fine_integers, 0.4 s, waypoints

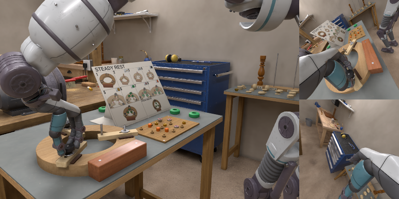R 599 54 573, 0 0 -100, 100 0 0, 119, tips 21 -14 152, 30 130 154, 6 130 155. L -251 869 80, 1 2 -100, -92 38 -1, 30, tips 22 -32 153, 34 -83 154, 9 -82 154. Base. Camera -887 663 373, 97 -5 -24, -5 -100 0
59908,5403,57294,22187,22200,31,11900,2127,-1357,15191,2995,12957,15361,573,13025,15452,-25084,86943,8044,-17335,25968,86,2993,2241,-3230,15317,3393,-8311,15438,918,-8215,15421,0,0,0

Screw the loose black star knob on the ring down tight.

59891,5336,57299,22214,22214,0,11900,2124,-1353,15192,2996,12954,15362,572,13023,15453,-25050,86965,8065,-5349,30823,53,1502,2355,-5444,14712,3238,-7242,15144,866,-7312,15122,6,-3,5
